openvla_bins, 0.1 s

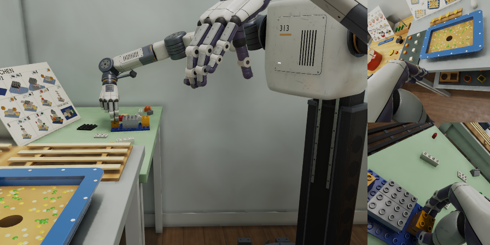R -289 -21 1378, 1 97 26, 16 26 -95, 26, tips 15 25 124, 23 67 125, 6 66 125, -10 43 56, -22 42 51. L 59 -76 521, 1 96 27, 82 -16 55, 96, tips 15 12 123, 21 -106 124, 4 -106 125, -13 -107 122, -28 -104 102. Base. Camera 1150, -1 -96 -26

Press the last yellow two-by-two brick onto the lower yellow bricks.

128 126 128 128 128 128 31 128 128 128 128 128 128 128 128 128 128 128 128 128 128 128 128 128 128 128 128 128 255 128 128 128 128 128 128 128 128 128 128 128 128 128 128 128 128 128 128
